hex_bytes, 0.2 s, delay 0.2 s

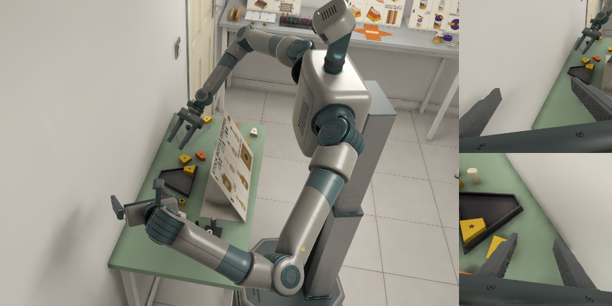R -194 1282 1460, -50 66 -56, -75 0 66, 66. L -217 891 784, -41 48 78, 91 12 40, 128. Base. Camera 1350, 3 67 74, 100 -5 0

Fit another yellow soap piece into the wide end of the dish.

7FF78780B7F27D48057C2800800800800800800000800800800
